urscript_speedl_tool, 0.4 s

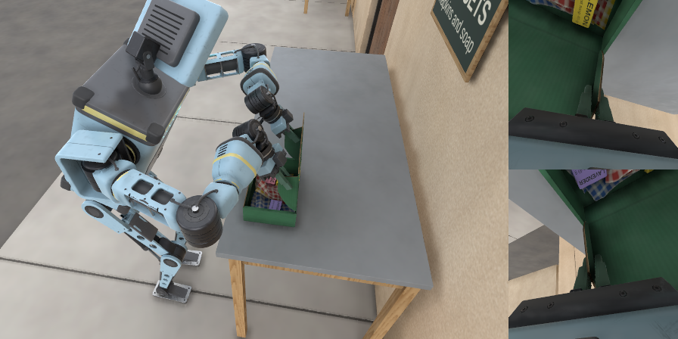R 106 777 703, 60 76 -24, 38 -1 92, 8. L 146 777 927, 64 77 1, -3 1 100, 8. Base. Camera 973, 0 71 70, 100 0 0

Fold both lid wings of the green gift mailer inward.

speedl(in_tool([0.002, 0.006, 0.001, 0.11, 0.01, 0.12]), a=5) # right
rq_move(234) # right
speedl(in_tool([0.001, -0.007, -0.001, -0.12, -0.01, -0.11]), a=5) # left
rq_move(234) # left
set_base([0.000, 0.000, 0.000])
